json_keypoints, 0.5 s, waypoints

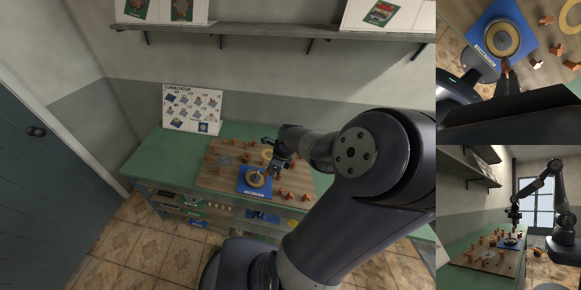R 422 12 144, 0 0 -100, 92 -38 0, 5. Base. Camera 20 171 690, 68 15 -72, 22 -98 0
{"arm": {"points": [422.6, 12.2, 263.5, 410.8, 17.0, 143.6, 434.1, 7.4, 143.5]}, "base": [0.0, 0.0, 0.000]}

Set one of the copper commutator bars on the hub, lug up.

{"arm": {"points": [422.2, 12.8, 232.4, 413.2, 16.5, 112.4, 431.7, 8.9, 112.4]}, "base": [0.2, 0.6, -0.001]}
